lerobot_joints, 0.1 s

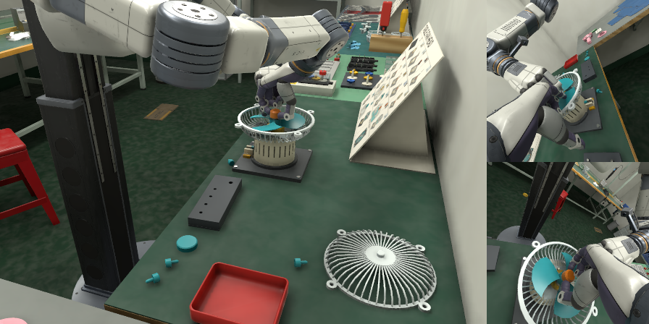R joints 74 20 -88 87 112 -82 -87, 427 3 113, 1 0 -100, -87 49 -1, 12, tips 17 27 107, 18 64 107, 6 44 74, -10 40 66, -21 39 59. L joints 20 52 -44 128 69 -47 -23, 380 76 101, 9 -27 -96, -29 91 -29, 62, tips 15 6 125, 15 -99 125, 6 -43 74, -10 -41 66, -21 -39 60. Torso joints 728. Base. Camera 628 -820 459, -28 83 -48, 95 32 0
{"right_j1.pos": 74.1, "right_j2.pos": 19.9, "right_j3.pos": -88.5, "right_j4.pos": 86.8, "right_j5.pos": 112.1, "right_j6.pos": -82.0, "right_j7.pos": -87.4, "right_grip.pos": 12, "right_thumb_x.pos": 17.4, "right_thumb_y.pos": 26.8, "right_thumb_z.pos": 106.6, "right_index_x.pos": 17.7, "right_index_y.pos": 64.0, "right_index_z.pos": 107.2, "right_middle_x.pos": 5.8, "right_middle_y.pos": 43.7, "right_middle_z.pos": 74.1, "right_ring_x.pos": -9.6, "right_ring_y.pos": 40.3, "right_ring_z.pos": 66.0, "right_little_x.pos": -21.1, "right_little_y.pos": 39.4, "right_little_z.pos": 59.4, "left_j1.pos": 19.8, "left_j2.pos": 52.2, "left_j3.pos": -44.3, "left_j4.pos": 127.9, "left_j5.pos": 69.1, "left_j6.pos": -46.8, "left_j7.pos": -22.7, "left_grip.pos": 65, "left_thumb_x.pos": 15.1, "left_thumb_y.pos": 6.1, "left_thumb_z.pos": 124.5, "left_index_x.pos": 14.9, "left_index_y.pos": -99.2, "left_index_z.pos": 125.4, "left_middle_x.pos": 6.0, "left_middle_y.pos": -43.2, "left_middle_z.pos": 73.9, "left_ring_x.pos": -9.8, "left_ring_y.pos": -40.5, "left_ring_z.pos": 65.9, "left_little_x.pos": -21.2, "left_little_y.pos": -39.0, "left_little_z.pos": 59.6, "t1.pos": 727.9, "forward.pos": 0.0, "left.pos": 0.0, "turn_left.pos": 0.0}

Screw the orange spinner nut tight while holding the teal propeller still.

{"right_j1.pos": 74.1, "right_j2.pos": 19.7, "right_j3.pos": -88.5, "right_j4.pos": 86.6, "right_j5.pos": 112.1, "right_j6.pos": -82.0, "right_j7.pos": -87.3, "right_grip.pos": 13, "right_thumb_x.pos": 17.3, "right_thumb_y.pos": 24.5, "right_thumb_z.pos": 106.5, "right_index_x.pos": 18.6, "right_index_y.pos": 60.7, "right_index_z.pos": 108.3, "right_middle_x.pos": 5.8, "right_middle_y.pos": 43.8, "right_middle_z.pos": 74.7, "right_ring_x.pos": -9.6, "right_ring_y.pos": 40.2, "right_ring_z.pos": 66.0, "right_little_x.pos": -21.7, "right_little_y.pos": 39.5, "right_little_z.pos": 58.9, "left_j1.pos": 20.3, "left_j2.pos": 51.5, "left_j3.pos": -44.9, "left_j4.pos": 127.3, "left_j5.pos": 67.7, "left_j6.pos": -48.3, "left_j7.pos": -21.6, "left_grip.pos": 49, "left_thumb_x.pos": 15.1, "left_thumb_y.pos": 6.0, "left_thumb_z.pos": 124.5, "left_index_x.pos": 14.2, "left_index_y.pos": -91.6, "left_index_z.pos": 127.0, "left_middle_x.pos": 6.0, "left_middle_y.pos": -43.8, "left_middle_z.pos": 74.6, "left_ring_x.pos": -9.9, "left_ring_y.pos": -40.6, "left_ring_z.pos": 65.4, "left_little_x.pos": -21.0, "left_little_y.pos": -38.9, "left_little_z.pos": 59.6, "t1.pos": 727.5, "forward.pos": 0.0, "left.pos": 0.0, "turn_left.pos": 0.0}
